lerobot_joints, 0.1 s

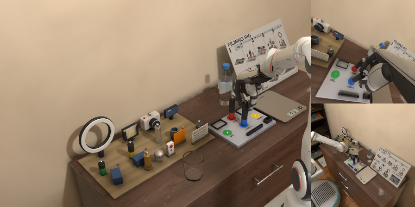R joints 36 4 119 25 29 -55, 544 -263 930, 1 0 -100, 97 -25 1, 13, tips 13 42 176, 31 90 178, 10 63 99, -14 59 88, -31 57 80. Torso joints 442. Base. Camera -320 829 1862, 67 -49 -55, -62 -78 -7
{"j1.pos": 36.0, "j2.pos": 4.0, "j3.pos": 119.2, "j4.pos": 25.1, "j5.pos": 28.9, "j6.pos": -54.7, "grip.pos": 9, "thumb_x.pos": 12.6, "thumb_y.pos": 42.4, "thumb_z.pos": 176.5, "index_x.pos": 30.8, "index_y.pos": 89.6, "index_z.pos": 177.9, "middle_x.pos": 9.6, "middle_y.pos": 63.3, "middle_z.pos": 99.3, "ring_x.pos": -14.2, "ring_y.pos": 59.0, "ring_z.pos": 88.4, "little_x.pos": -30.6, "little_y.pos": 57.3, "little_z.pos": 80.1, "t1.pos": 442.1, "forward.pos": 0.0, "left.pos": 0.0, "turn_left.pos": 0.0}

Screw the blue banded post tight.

{"j1.pos": 36.0, "j2.pos": 4.0, "j3.pos": 119.2, "j4.pos": 25.1, "j5.pos": 28.9, "j6.pos": -54.7, "grip.pos": 1, "thumb_x.pos": 2.6, "thumb_y.pos": 51.6, "thumb_z.pos": 176.5, "index_x.pos": 40.3, "index_y.pos": 81.4, "index_z.pos": 177.9, "middle_x.pos": 9.6, "middle_y.pos": 63.2, "middle_z.pos": 99.3, "ring_x.pos": -14.3, "ring_y.pos": 59.1, "ring_z.pos": 88.0, "little_x.pos": -30.2, "little_y.pos": 57.3, "little_z.pos": 80.2, "t1.pos": 442.1, "forward.pos": 0.0, "left.pos": 0.0, "turn_left.pos": 0.0}
